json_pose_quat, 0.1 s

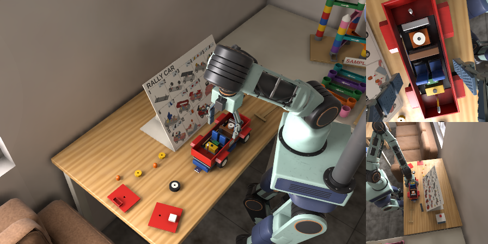R 296 -107 116, 0 0 -100, -92 40 0, 100. Base. Camera 192 845 1138, 18 -66 -73, -96 -28 1
{"arm": {"position": [0.296, -0.107, 0.116], "rotation": [0.002, -0.548, 0.837, -0.002], "gripper": 0.100}, "base": [0.000, 0.000, 0.000]}

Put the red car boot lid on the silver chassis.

{"arm": {"position": [0.313, -0.086, 0.139], "rotation": [0.001, -0.548, 0.837, -0.001], "gripper": 0.096}}
